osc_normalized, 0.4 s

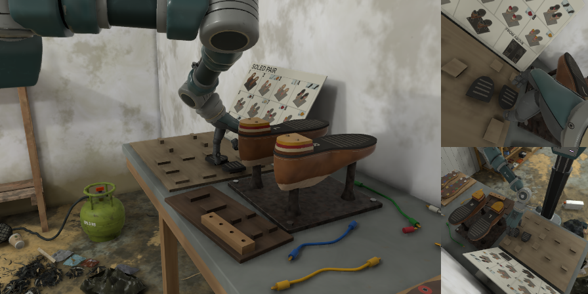R 548 -27 871, 0 0 -100, 100 -5 0, 67, tips 15 5 125, 24 88 125, 7 87 125, -10 40 66, -22 39 59. Base. Camera 51 -860 1226, 46 83 -32, 87 -49 0

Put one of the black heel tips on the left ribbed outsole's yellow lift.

[0.004, 0.000, -0.024, 0.000, 0.000, 0.000, -0.40, 0.000, 0.000, 0.000, 0.000, 0.000, 0.000, 0.000, 0.000, 0.000, 0.000, 0.000, 0.000, 0.000, 0.000, 0.000, 0.000, 0.000, 0.000]
